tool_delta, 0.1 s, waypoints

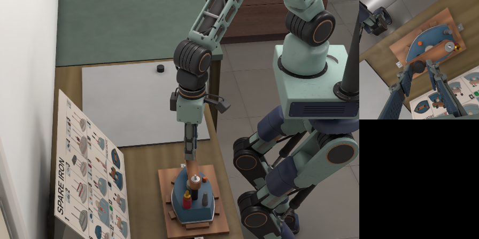R 34 1040 1061, 0 100 -1, -16 -1 -99, 33. Base. Camera 1988, 0 66 75, 100 -1 0

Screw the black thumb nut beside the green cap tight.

R500500500500500481500 B500500500
